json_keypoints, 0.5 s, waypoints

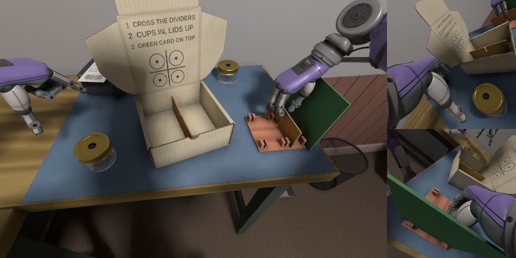R 488 -312 70, 0 -12 -99, -1 99 -12, 13, tips 15 32 124, 24 61 125, 6 60 125, -10 41 66. L 471 228 152, 21 -7 -98, -77 61 -21, 72, tips 15 12 123, 16 -105 124, 6 -43 75, -10 -40 66. Base. Camera 161 -10 396, 66 -9 -75, -13 -99 0
{"right": {"points": [487.2, -297.1, 189.2, 487.7, -328.3, 72.1, 487.4, -295.3, 68.0], "thumb": [15.1, 32.4, 123.9], "index": [24.0, 60.9, 125.4], "middle": [6.2, 60.2, 125.3], "ring": [-9.8, 40.5, 65.6]}, "left": {"points": [446.8, 236.4, 269.1, 436.3, 255.8, 142.6, 506.7, 200.2, 161.4], "thumb": [15.1, 12.3, 123.0], "index": [15.6, -105.3, 123.8], "middle": [6.1, -43.4, 74.6], "ring": [-9.9, -39.8, 66.0]}, "base": [0.0, 0.0, 0.000]}

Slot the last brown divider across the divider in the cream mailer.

{"right": {"points": [487.0, -291.7, 187.0, 487.3, -317.3, 69.3, 487.0, -297.5, 66.7], "thumb": [14.8, 40.1, 124.5], "index": [24.1, 50.8, 125.5], "middle": [6.3, 50.8, 125.4], "ring": [-9.8, 40.5, 65.7]}, "left": {"points": [446.9, 236.4, 269.1, 436.4, 255.8, 142.6, 506.7, 200.2, 161.4], "thumb": [15.0, 12.0, 123.1], "index": [15.5, -105.5, 124.2], "middle": [6.3, -43.6, 74.6], "ring": [-9.8, -39.8, 65.9]}}
